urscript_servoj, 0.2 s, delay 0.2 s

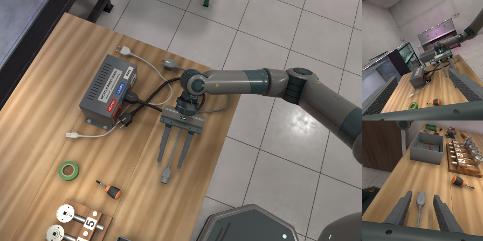R joints 39 37 -44 94 -79 76 -67, 552 -91 72, -18 79 -59, 98 22 0, 54. L joints 20 27 19 116 -80 88 -55, 553 244 306, 35 -92 -16, -91 -29 -31, 128. Torso joints 782. Camera 480 139 1073, 10 -34 -93, -87 -49 9
servoj([0.6857, 0.6471, -0.7731, 1.6471, -1.3789, 1.3340, -1.1664]) # right
rq_move(148) # right
servoj([0.3510, 0.4704, 0.3311, 2.0250, -1.3903, 1.5350, -0.9637]) # left
rq_move(0) # left
set_torso([0.782])

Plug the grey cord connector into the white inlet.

servoj([0.6724, 0.6342, -0.7846, 1.6357, -1.3968, 1.3199, -1.1811]) # right
